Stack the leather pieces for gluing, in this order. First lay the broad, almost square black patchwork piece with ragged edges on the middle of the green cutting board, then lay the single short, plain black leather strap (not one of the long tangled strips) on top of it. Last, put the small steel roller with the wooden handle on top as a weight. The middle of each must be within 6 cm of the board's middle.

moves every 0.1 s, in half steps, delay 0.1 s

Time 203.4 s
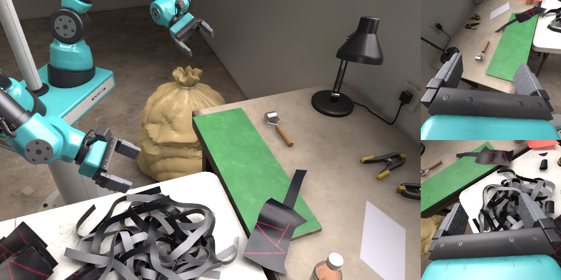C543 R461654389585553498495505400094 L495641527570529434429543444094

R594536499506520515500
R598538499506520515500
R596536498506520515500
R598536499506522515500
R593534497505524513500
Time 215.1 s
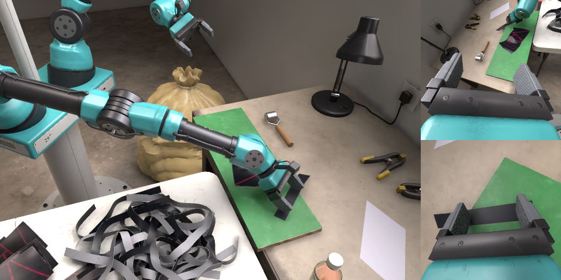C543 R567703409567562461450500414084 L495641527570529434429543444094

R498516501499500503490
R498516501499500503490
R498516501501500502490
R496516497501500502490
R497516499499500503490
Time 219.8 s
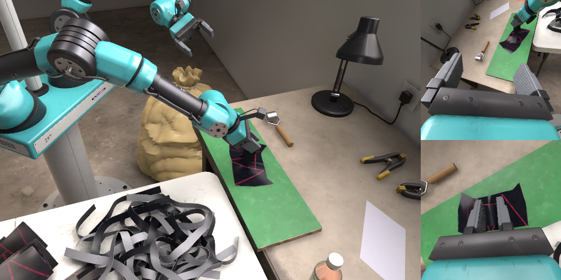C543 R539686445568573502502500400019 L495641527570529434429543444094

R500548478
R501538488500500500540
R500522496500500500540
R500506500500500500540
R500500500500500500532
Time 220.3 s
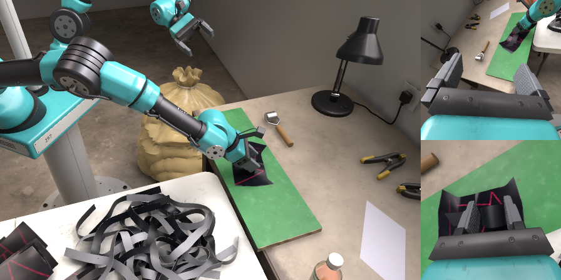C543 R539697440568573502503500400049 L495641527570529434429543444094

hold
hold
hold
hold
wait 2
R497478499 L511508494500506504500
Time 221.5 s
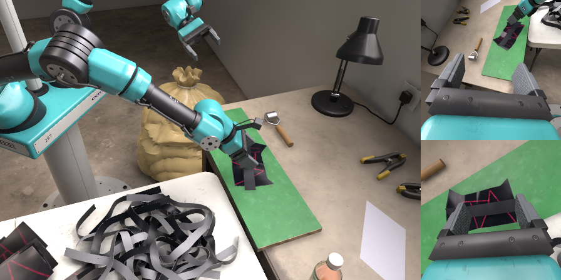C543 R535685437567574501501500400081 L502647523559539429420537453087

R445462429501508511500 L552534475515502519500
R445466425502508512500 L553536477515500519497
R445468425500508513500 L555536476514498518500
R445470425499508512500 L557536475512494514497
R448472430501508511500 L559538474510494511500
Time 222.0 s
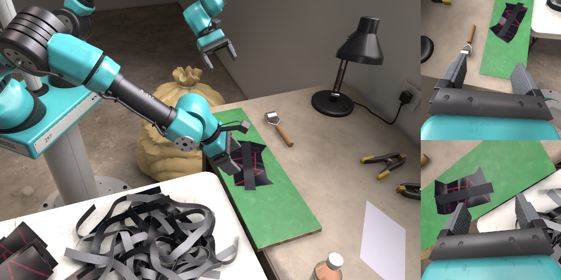C543 R522675420561580497495501400081 L515655516548556433412527460081

R451474435501508511500 L560538473509494509496
R464478451499506507500 L564540471507496510500
R476484467500504504500 L567540468505496509496
R489494483 L568544467505498509500
L570546466503500510496
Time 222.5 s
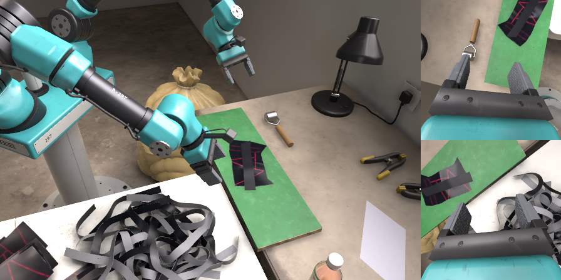C543 R509668404553584494488500401081 L533667508545566440412522458070

L573548467502502512500
L576550463503502514496
L576550463505504518500
L576552463507504521496
L575554466511504521500
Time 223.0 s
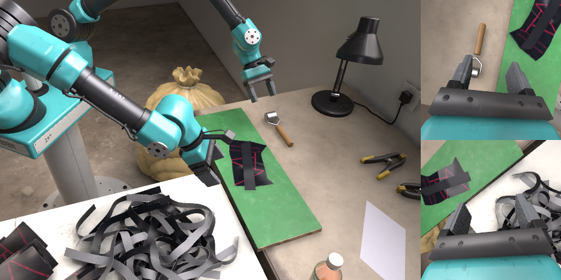C543 R509667403553585494488500401081 L553679497534573441409512461062

L571550468512504519500
L555538476508502516500
L538528483506500511500
L516514492503500505500
L505506497501500502497
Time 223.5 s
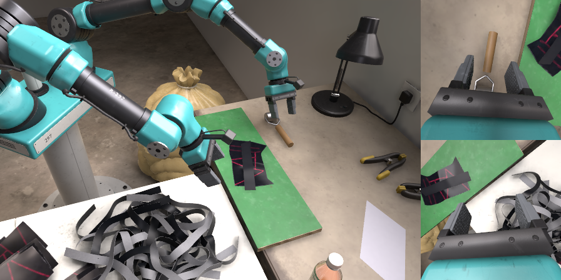C543 R509667403553585494488500401081 L569690489521583447407500464058

hold
hold
hold
hold
L498520492500502500500
L499542485500504500500
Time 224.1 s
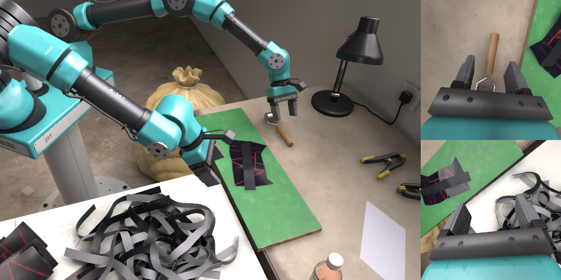C543 R509667403553585494488500401081 L570691489520583448407500464055

L501558484
L502558490500502500500
L502552495
L501538497
L500520500
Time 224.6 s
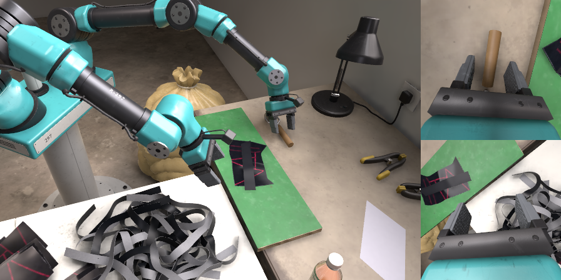C543 R509667403553585494488500401081 L570706486518583447406500467055

hold
hold
L500500500500500500460
L500500500500500500460
L500500500500500500460
L500500500500500500460
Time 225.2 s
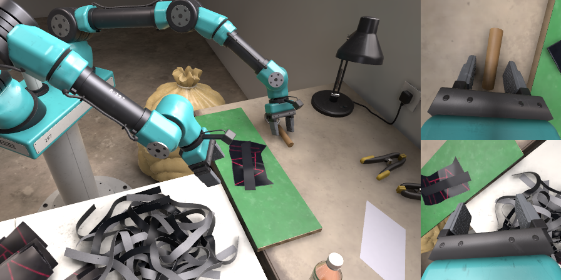C543 R509667403553585494488500401081 L570707486519583447406500466047

L500500500500500500462
hold
hold
hold
L499498498
L499480498
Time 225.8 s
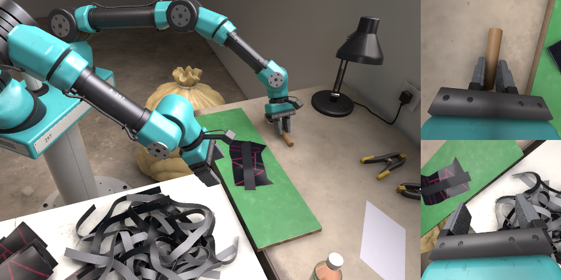C543 R509667403553585494488500401081 L570707486519583447406500466022

L496458497
L491440491
L486434482
L488442481
L489460488
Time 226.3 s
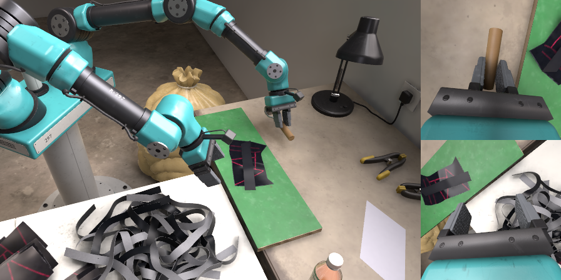C543 R509667403553585494488500401081 L568696483519583447406500466022

L495480494
L498492496
hold
hold
L486498482500504500500
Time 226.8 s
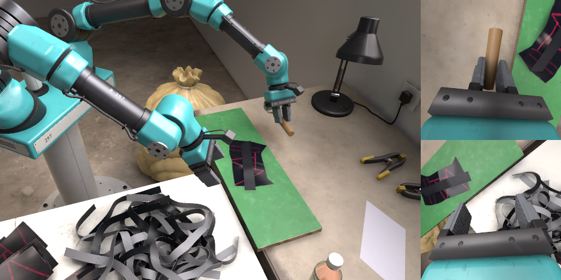C543 R509667403553585494488500401081 L567691482519583447406500466022

L472498463500510500500
L456496442502514499500
L444498427503518501500
L439496417501520502500
L439498417500520500500
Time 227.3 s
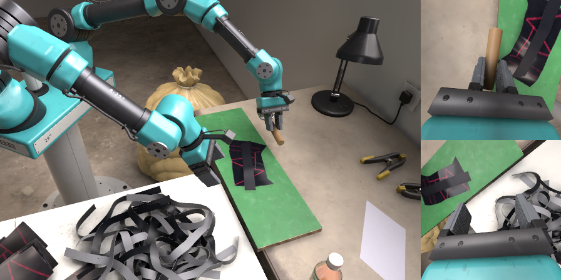C543 R509667403553585494488500401081 L556690468512583446402500478022

L439496417500520500500
L436498416500520500500
L437502418500520500500
L444510426500518500500
L459536447501514502500
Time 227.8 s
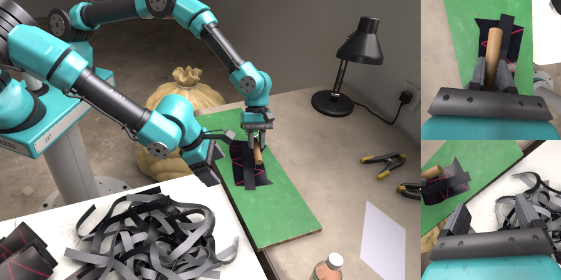C543 R509667403553585494488500401081 L539690446503583444400500496022

L479556473
L494552492
L499536498
L501518502
hold
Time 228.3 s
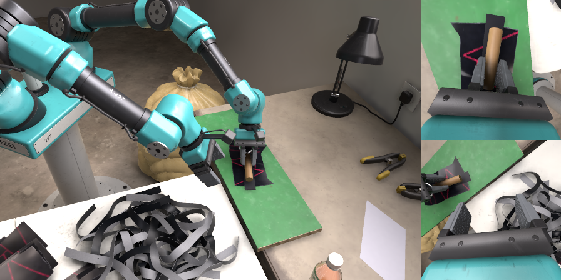C543 R509667403553585494488500401081 L534702440499583444400500501022

hold
hold
hold
L500500500500500500510
L500500500500500500509
hold
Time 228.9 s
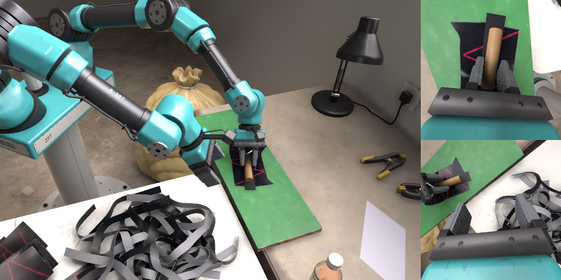C543 R509667403553585494488500401081 L534702440500583444400500500031

hold
L501490502500500500507
L500470504
L501448515500500500517
L503434532500498500500
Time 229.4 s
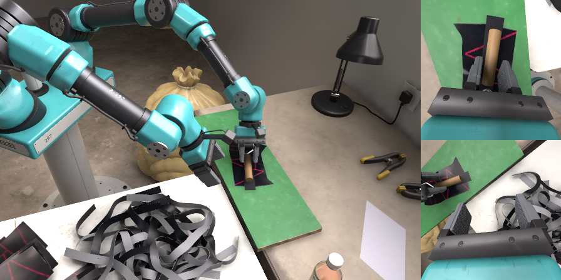C543 R509667403553585494488500401081 L534697441500583444400500500031

L507430553500496500519
L510442571502494499500
L514454583503492501500
L514462587503490501500
L514464592503490501500
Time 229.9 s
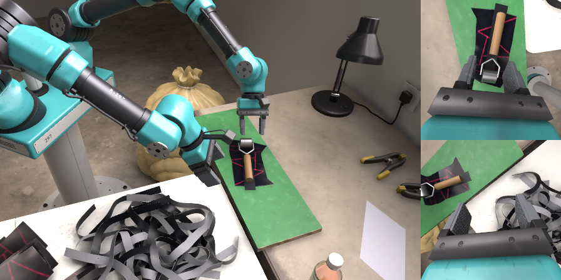C543 R509667403553585494488500401081 L537682459503583445400500495050

L513466590501490502500
L513464590501490502500
L515464589502490499500
L515466589502490499500
L512470584503492501500
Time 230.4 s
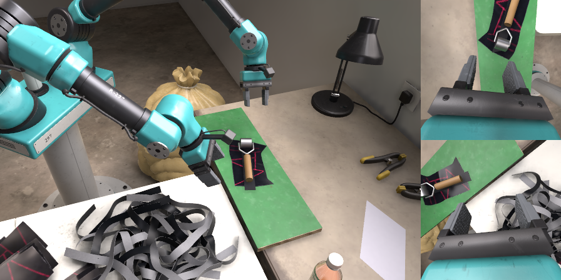C543 R509667403553585494488500401081 L542672483508584446401500485050

L509474570503492501500
L508480550
L505488527500498500500
L502496512
hold
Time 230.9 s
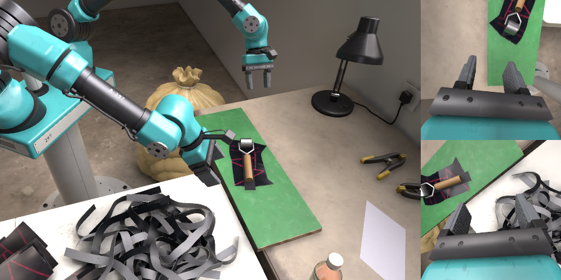C543 R509667403553585494488500401081 L544666497511585448402500480050

hold
hold
hold
hold
hold
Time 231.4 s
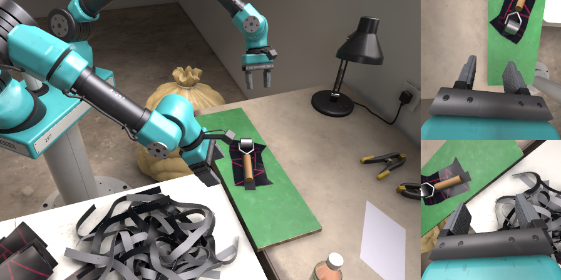C543 R509667403553585494488500401081 L544667497511585448402500480050

hold
hold
hold
hold
hold
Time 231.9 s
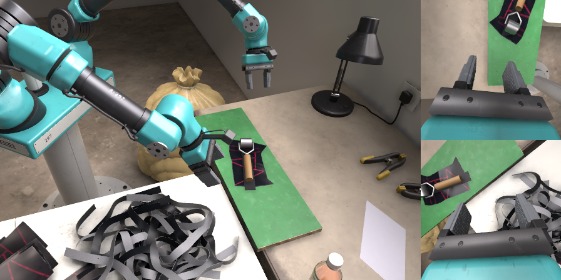C543 R509667403553585494488500401081 L544667497511585448402500480050

done
